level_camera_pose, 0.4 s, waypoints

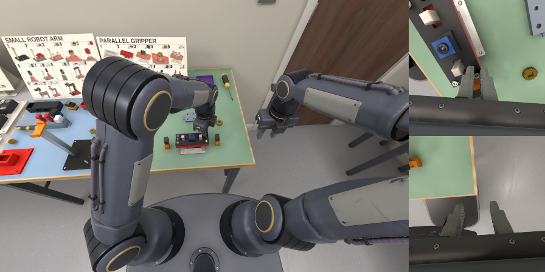R 221 498 313, 0 100 0, 100 0 8, 40. L 1 591 388, 0 100 0, 40 0 92, 9. Base. Head -4 58. Camera 670, 0 85 53, 100 0 0
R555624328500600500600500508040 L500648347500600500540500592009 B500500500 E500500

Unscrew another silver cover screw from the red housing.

L500648347500600500540500592024
